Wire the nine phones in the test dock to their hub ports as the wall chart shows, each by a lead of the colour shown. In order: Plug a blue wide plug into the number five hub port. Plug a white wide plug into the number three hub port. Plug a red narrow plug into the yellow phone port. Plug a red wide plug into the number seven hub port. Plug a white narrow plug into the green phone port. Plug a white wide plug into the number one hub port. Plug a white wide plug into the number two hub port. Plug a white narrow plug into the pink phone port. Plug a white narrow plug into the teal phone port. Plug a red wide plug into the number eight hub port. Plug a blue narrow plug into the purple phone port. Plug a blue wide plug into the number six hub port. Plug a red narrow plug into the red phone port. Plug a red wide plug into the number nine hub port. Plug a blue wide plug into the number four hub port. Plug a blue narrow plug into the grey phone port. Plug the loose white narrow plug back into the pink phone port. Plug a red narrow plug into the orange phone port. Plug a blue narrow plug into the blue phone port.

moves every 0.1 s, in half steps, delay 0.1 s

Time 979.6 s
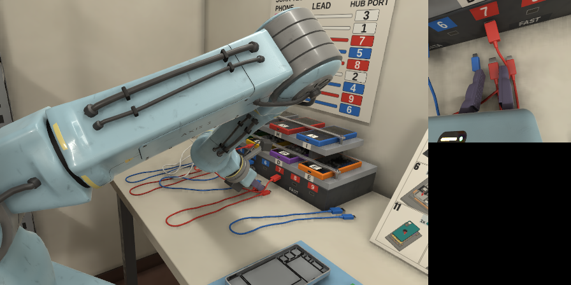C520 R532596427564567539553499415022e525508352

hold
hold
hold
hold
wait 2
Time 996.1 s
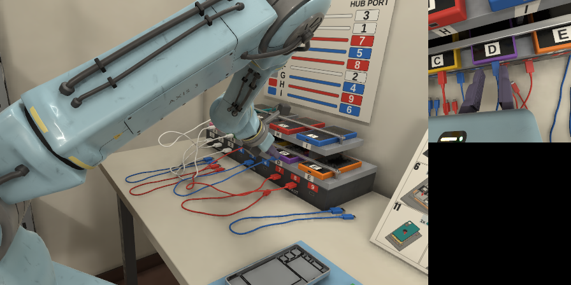C520 R541575433562567540554500416024e518492349

R530502433500496500500e518494436
R551520426500496500500e531512425
R564530421500496500500e534522419
R566534421500494500500e532528419
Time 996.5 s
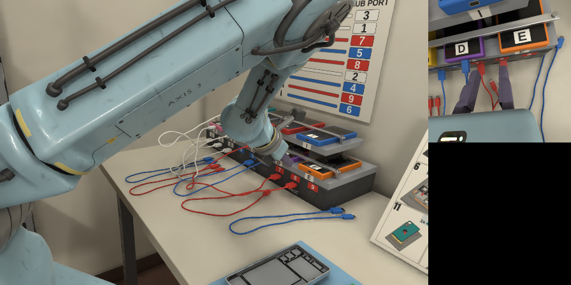C520 R549576418561567541556500417031e520489336

R564534423500494500500e528530421
R564532423500494500500e523530422
R556528432e518528430
R542522449500496500500
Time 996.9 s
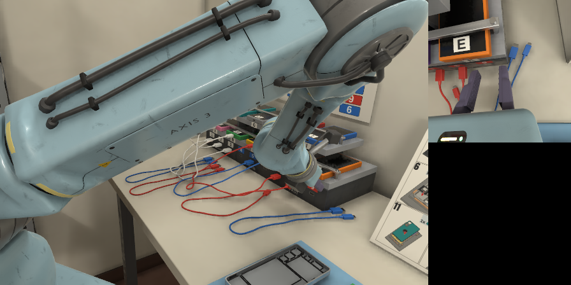C520 R562583401559567544560500420031e526495319

R526514469
hold
hold
hold
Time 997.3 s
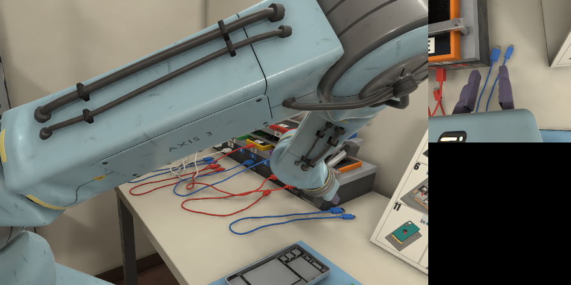C520 R567586396559567545561500421031e528499311

hold
R489500493500506500500
R476500485500516500500
R462498477500526500500
